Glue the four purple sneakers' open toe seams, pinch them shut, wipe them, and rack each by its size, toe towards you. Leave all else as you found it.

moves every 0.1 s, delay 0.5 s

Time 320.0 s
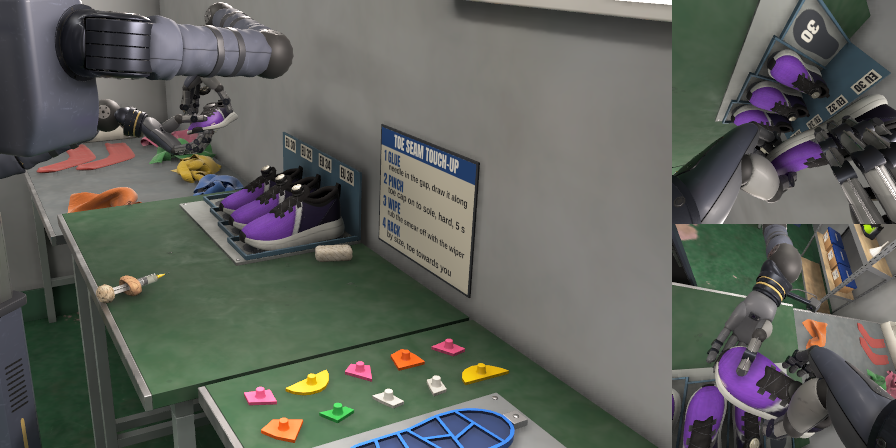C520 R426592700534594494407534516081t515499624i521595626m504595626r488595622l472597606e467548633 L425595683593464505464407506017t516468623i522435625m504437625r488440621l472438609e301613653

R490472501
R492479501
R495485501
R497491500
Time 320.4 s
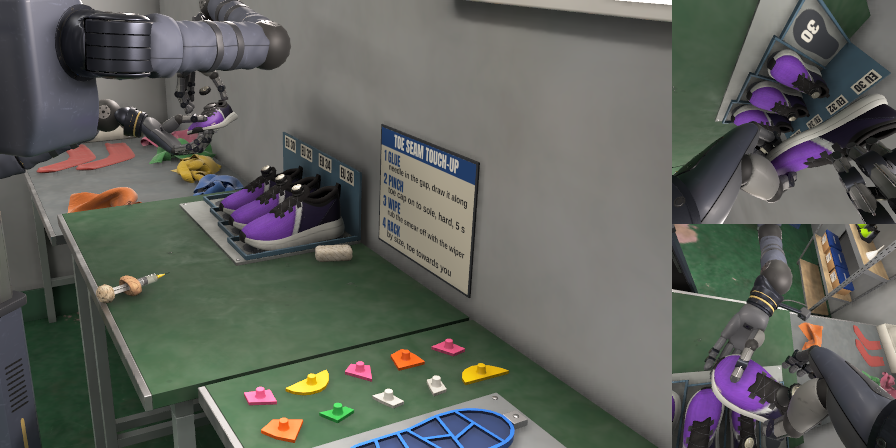C520 R422583701534594494407534516081t515499624i521595626m504595626r488595622l472596607e466544635 L425595683593464505464407506017t516468623i522435625m504437625r488440621l472438609e301613653

hold
hold
hold
B500500496
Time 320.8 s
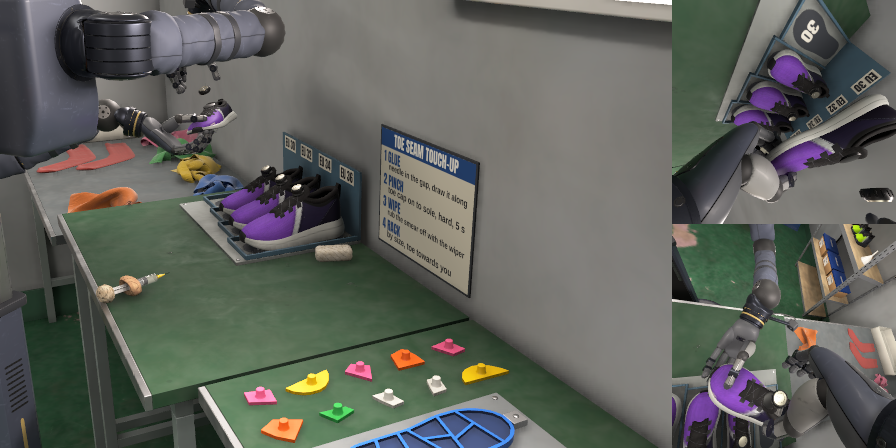C520 R419572702534594494407534516081t515499624i521595626m504595626r488595622l472596607e463538638 L425595683593464505463407506017t516468623i522435625m504437625r488440621l472438609e301613653

B500500484
B500500466
L502499498 B500500449
R503500498 B500500439
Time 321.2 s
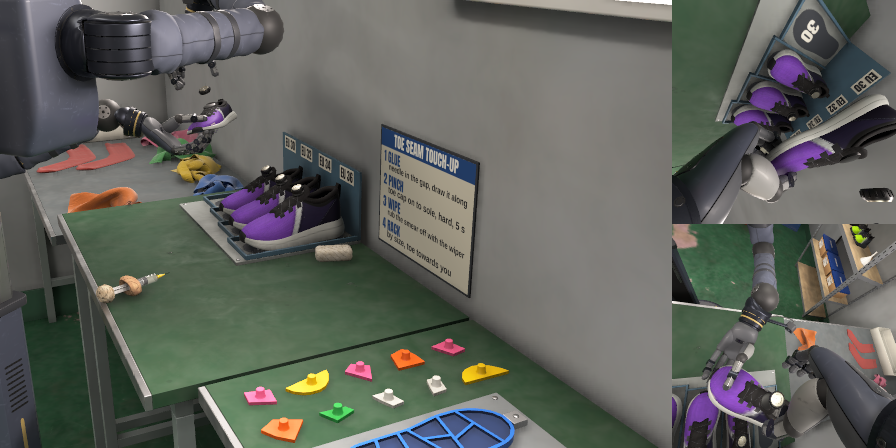C520 R418571702534594494407534516081t515499624i521595626m504595626r488595622l472596607e463536638 L425595683593464505463407506017t516468623i522435625m504437625r488440621l472438609e301613653

L503499497500501500500 B500500434
R501499498 B500500435
B500500441
L498500501 B500500452
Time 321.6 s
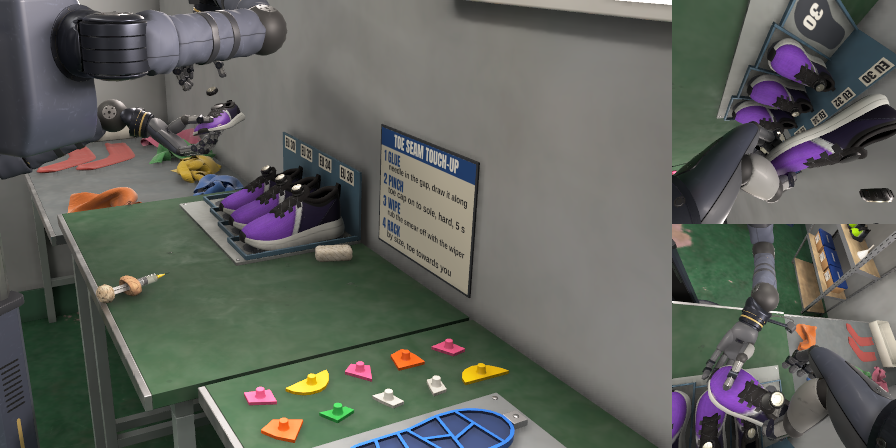C520 R425571697533594492409534522081t515499624i521595626m504595626r488595622l472596607e465536633 L431595678593464499464407509017t516468623i522435625m504437625r488440621l472438609e304613655

R498500501 B500500467
B500500484
R498500502 L498500502
hold
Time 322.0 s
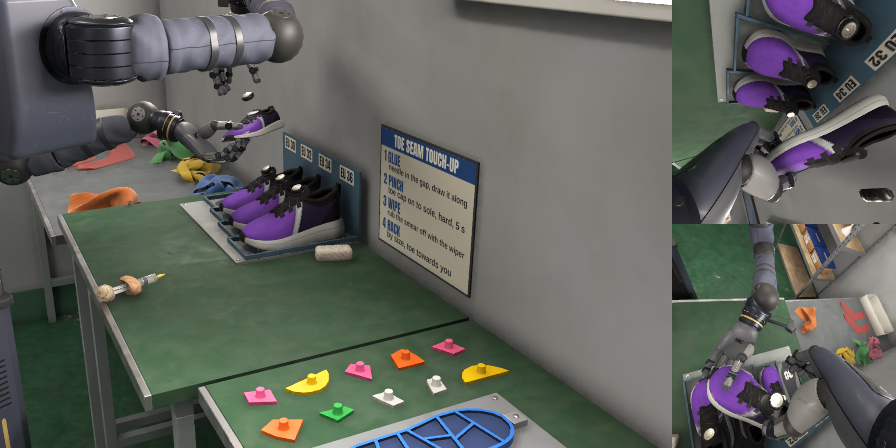C520 R445571683531594486414534537081t515499624i521595626m504595626r488595622l472596607e473536611 L448595662592464482466407515017t516468623i522435625m504437625r488440621l472438609e320613663

hold
hold
hold
R500500492501502500500t500504501i500499500m500498500r500498500l500494502
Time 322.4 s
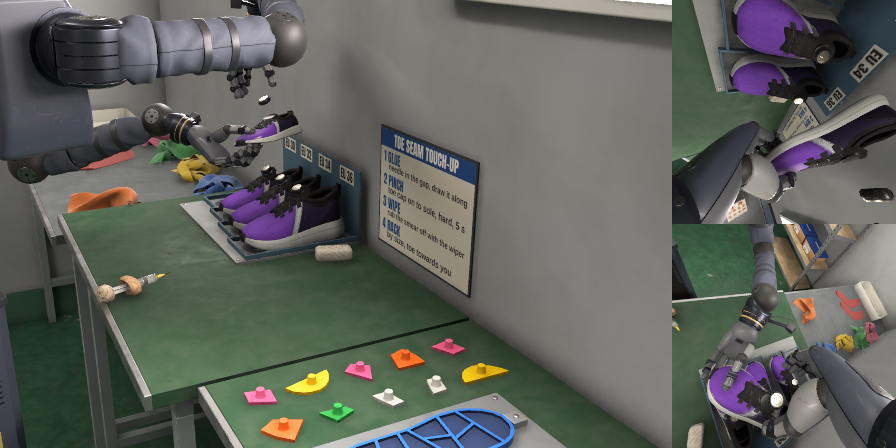C520 R455571672529594483418534546081t515499624i521595626m504595626r488595622l472596607e475536598 L456595652589464473468407519017t516468623i522435625m504437625r488440621l472438609e329612667

R499500485501503501500t500512501i500490500m500489500r500489500l500489503
R499500474502506502500t500512500i500489500m500488500r500488500 Lt497476490i498519493m500513494r500501500
R500500464503508502500i500490500m500494500r500495500
R503500454504512503500t500505500i500498500m500499500r500496500
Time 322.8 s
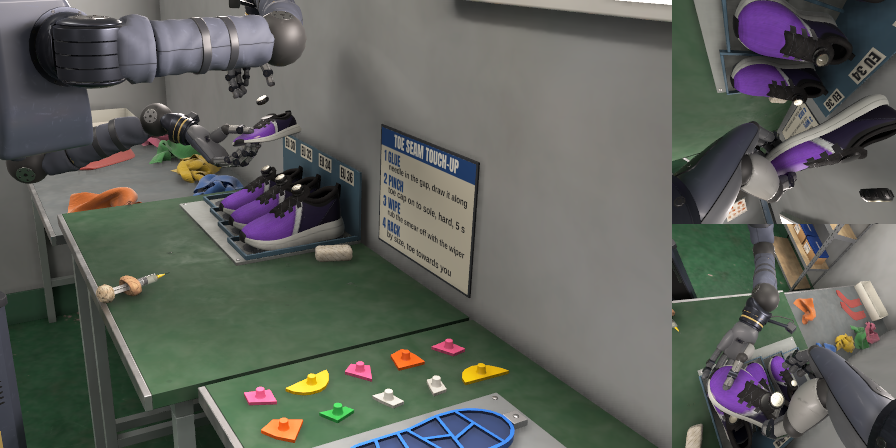C520 R454571673530594483418534546081t515499624i521595626m504595626r488595622l472596607e475536598 L455595653589464473468407519017t516468623i522435625m504437625r488440621l472438609e328612667

R506499448505515504500t500501500i500498500m500498500
R511499447505518504500t500507500i500497500m500496500
R516499452506520505500t500499500i500499500m500498500e509504431
R525500460507521506500
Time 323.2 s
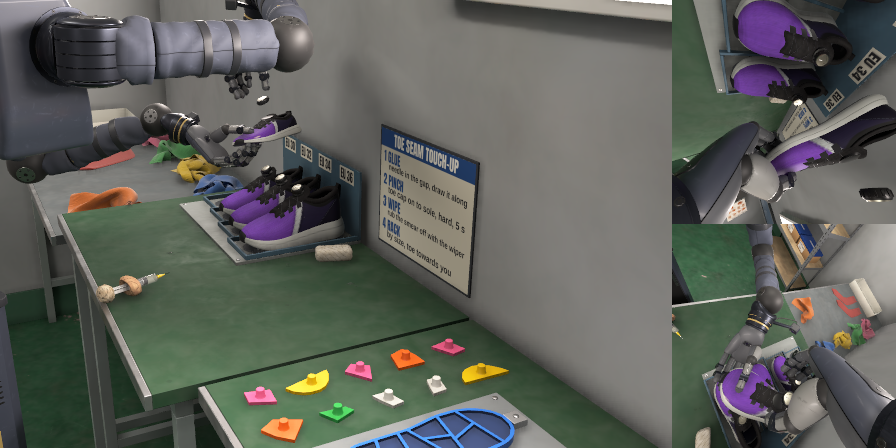C520 R454571665527595483421532552060t515510625i521585626m504585626r488585622l472585610e479538592 L455595653589464473468407519017t516468623i521435625m504437625r488440621l472438609e328612667

R533502469507522506500
R538507480506520505500
R538515489505518504500
R534525496504514503500
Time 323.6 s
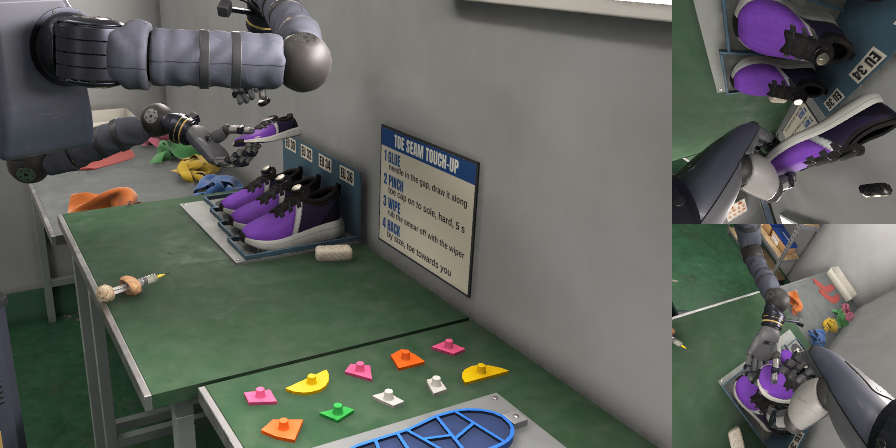C520 R458570644519597486434523572052t515515625i521582626m504582626r488583622l472585610e486542567 L455595653589464473468407519017t516468623i520435625m503437625r488441621l472438609e328612667

R529535500503511502500 Lt496476490r500501500
R523544503502507501500
R519549504502505501500e496514494
R516551504502504501500e497512498
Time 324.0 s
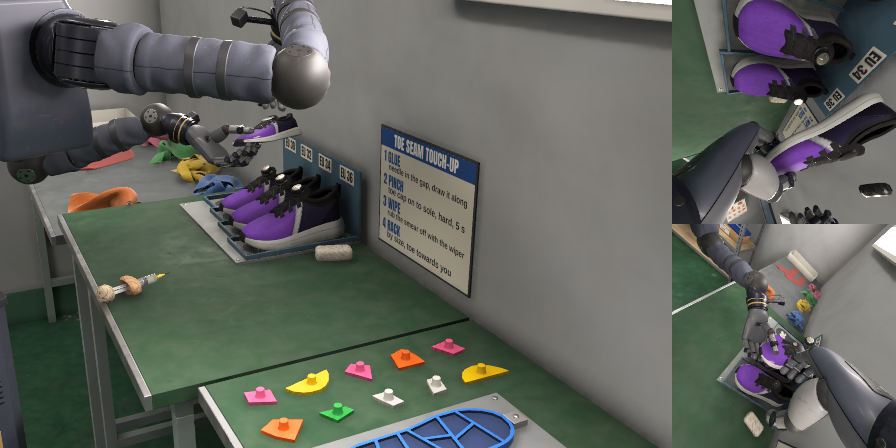C520 R471573632507599492458510590056t515512625i521582626m504582626r488583622l472585610e486544542 L455595652589464473468407518017t516468623i520435625m503437625r488441621l472438609e328613667

R516552504502504500500
R516552504501504500500
R515552504501504500500
R515552505502504500500
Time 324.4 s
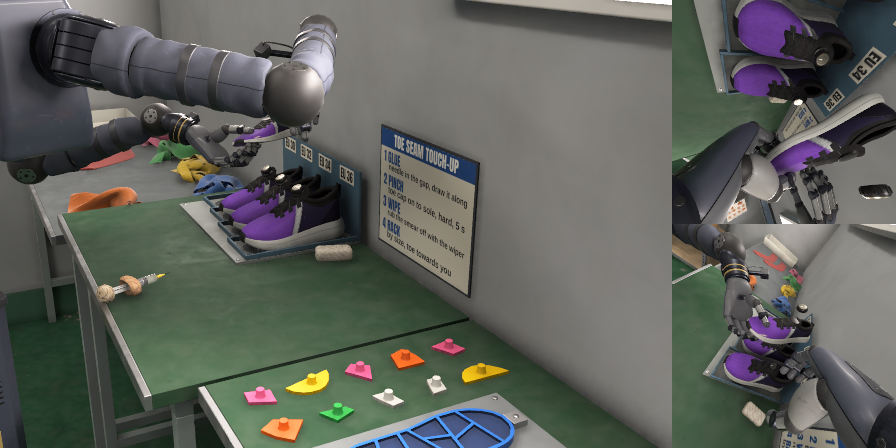C520 R483589632503600496472505596056t515512625i521582626m504583626r488583622l472585610e484549534 L455595653589464473468407519017t515468623i520435625m503437625r488441621l472438609e328613667

R516550504502503501500
R514545503501503501500
R511538503501503500500
R508527503501502499500
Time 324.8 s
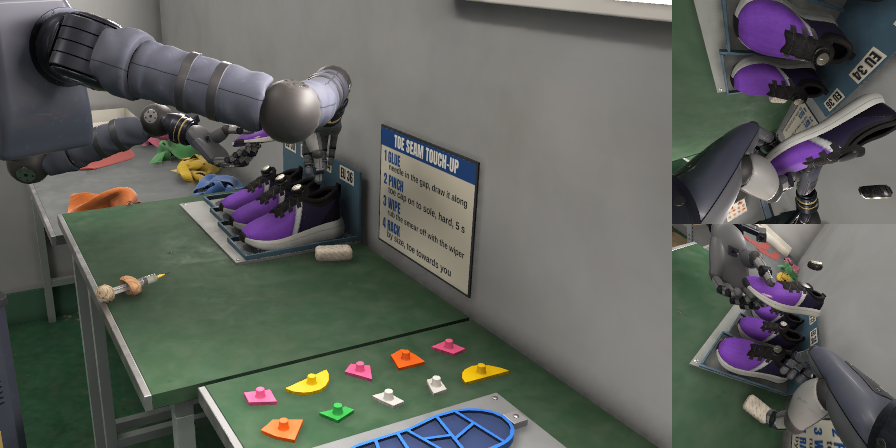C520 R490611634501600497478503597056t515511625i521582626m504583626r488583622l472585610e483556535 L455595653589464473468407519017t515468623i520435625m503437625r488441621l472438609e328613667

R506517502501502499500
R503508501501501500500
hold
Lt496477491m501513493r500502500
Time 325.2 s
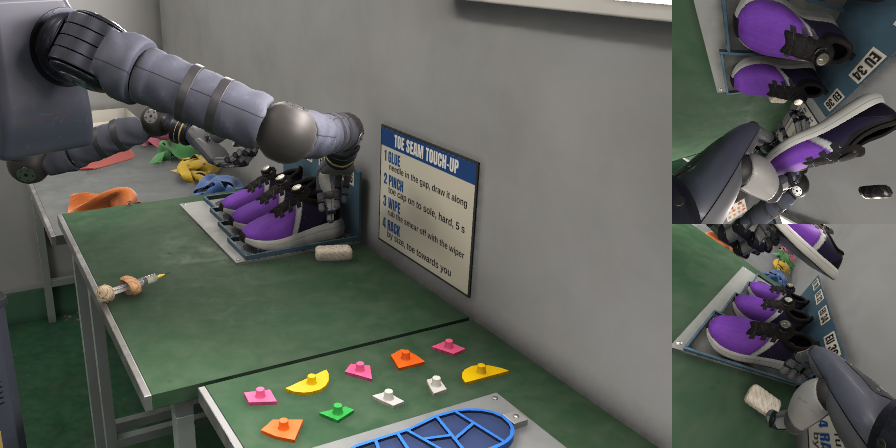C520 R496632636500600499482501598056t515511625i521582626m504583626r488583622l472585610e481565539 L455595653589464473468407519017t515468623i520435625m503437625r488441621l472438609e328613667

hold
R499501500
R499506500500501500500
R499512500
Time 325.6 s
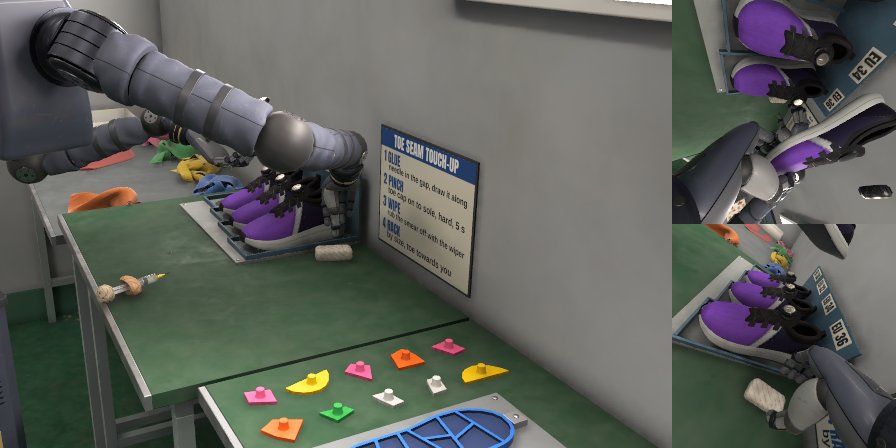C520 R498639637500600500484500599056t515511625i521582626m504583626r488583622l472585610e480569541 L455595653589464473468407519017t515468623i520435625m503437625r488441621l472438609e328613667

R498518501500501500500e499505506
R498522501500501500500
R499521501
R499518500
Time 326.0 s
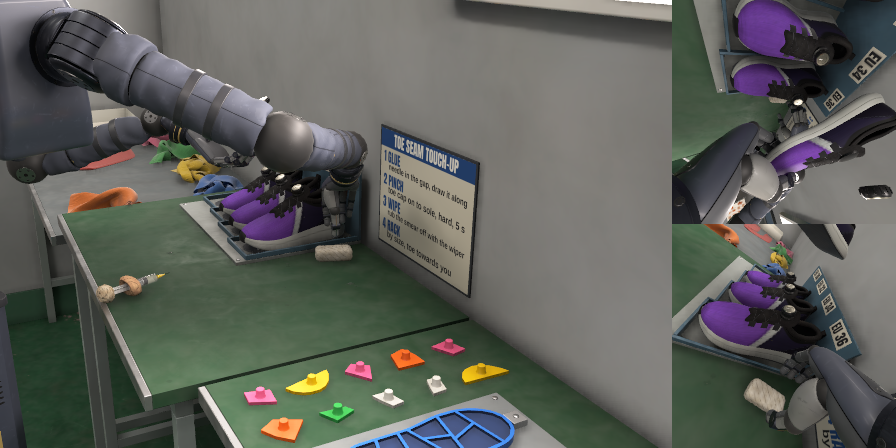C520 R498639637500600500484500599056t515511625i521582626m504583626r488583622l472585610e480569541 L455595653589464473468407519017t515468623i520435625m503438624r488441621l472438609e328613667

R500512500
R500509499
R500504500
hold
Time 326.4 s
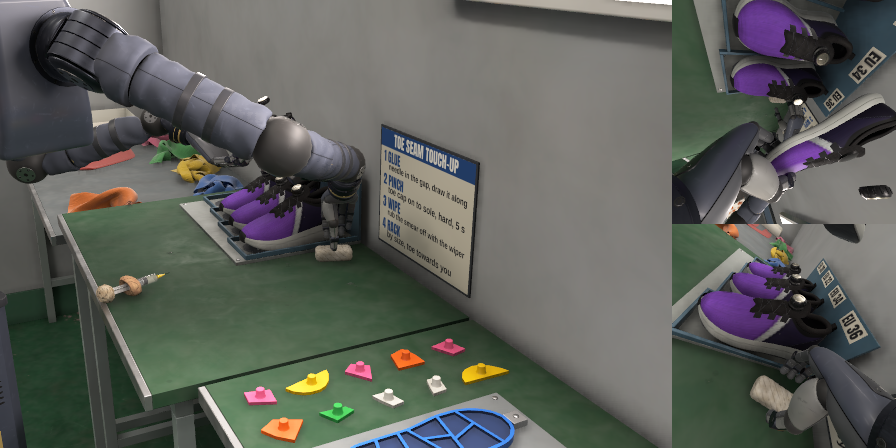C520 R498647637500600500486500599056t515511625i521582626m504583626r488583622l472585610e479571543 L455595653589464473468407519017t515468623i520435625m503438624r488441621l472438609e328612667

hold
hold
Rt500504500i500496500m500495500r500495500l500496500
hold
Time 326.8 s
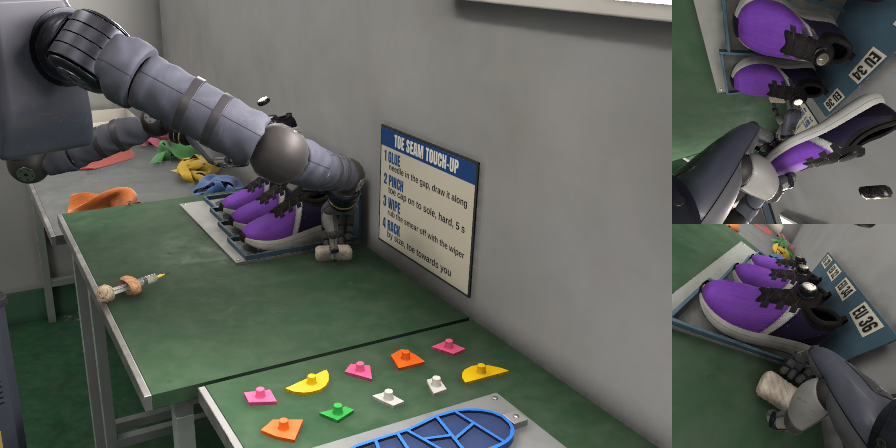C520 R498652637500600500486500599056t515511625i521582626m504583626r488583622l472585610e478575545 L455595653589464473468407519017t515468623i520435625m503438624r488441621l472438609e328612667

Ri500495500m500495500r500495500
Rt500504500i500495500m500494500r500495500l500497500
Rt500504500i500494500m500494500r500495500l500497500
Rt500504500i500494500m500494500r500495500l500497500
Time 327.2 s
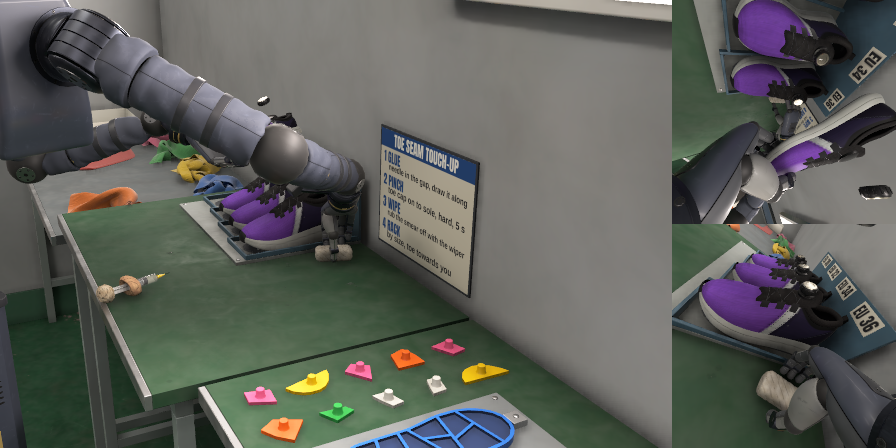C520 R498652637500600500486500599056t515512625i521582626m504582626r488583622l472585610e478575545 L455595653589464473468407519017t515468623i520435625m503438624r488441621l472438609e328612667

Rt500505500i500493500m500494500r500495500l500497500
Rt500505500i500493500m500494500r500495500l500497500
Rt500505500i500493500m500494500r500495500l500497500
Rt500507499i500496499m500498499r500493500l500491500
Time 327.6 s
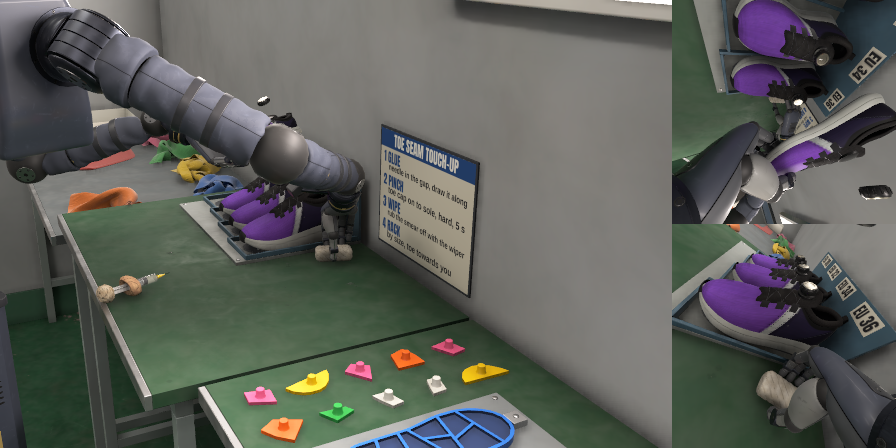C520 R498652637500600500486500599044t515516625i521576626m504575626r488576622l472580610e478575545 L455595653589464473468407519017t515468623i520435625m503438624r488441621l472438609e328612667

Rt501518496i500492498m500497498l500490500 Lt495476491
Rt502529491i500487496m500495497r500496499
Rt502531490i499486495m500493497r500495498
Rt501531490i499483495m500491497l500497500
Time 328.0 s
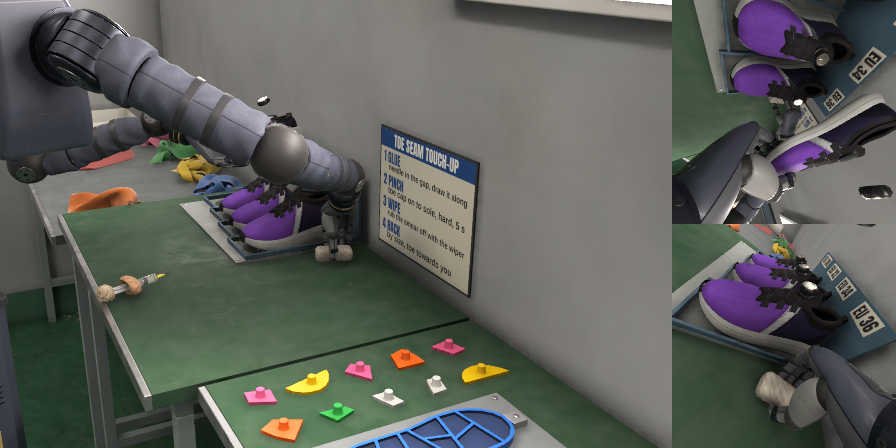C520 R498652637500600500486500599035t515519625i521569626m504569626r488570622l472576610e478575545 L455595653589464473468407519017t515468623i520435625m503438624r488441621l472438609e328612667

Rt501529491i499482495
Rt500529491r500495499
hold
R499497500
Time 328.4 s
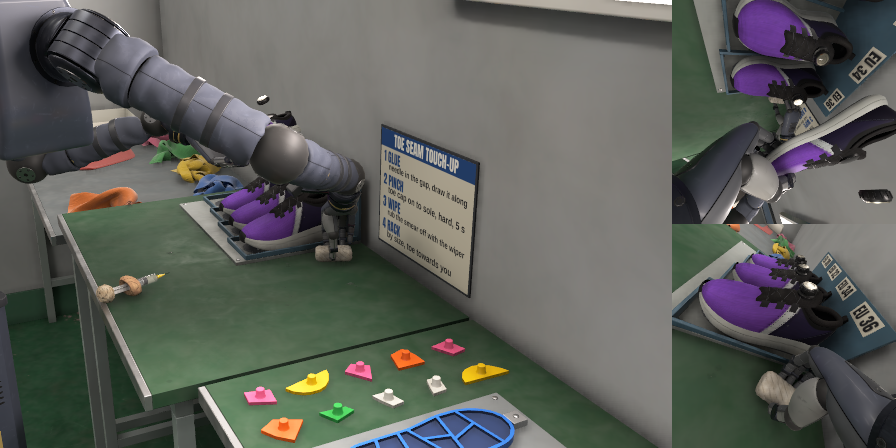C520 R498652637500600500486500599033t516521625i521569626m504569625r488567622l472566610e478575545 L455595653589464473468407519017t514469623i520436625m503438624r488441621l472438609e328612667

R499493500 Lt497474490i501518493
R498486500501500500500
R495478500503499501500
R491469500505497503500 Lt498474490i499516494m501512494
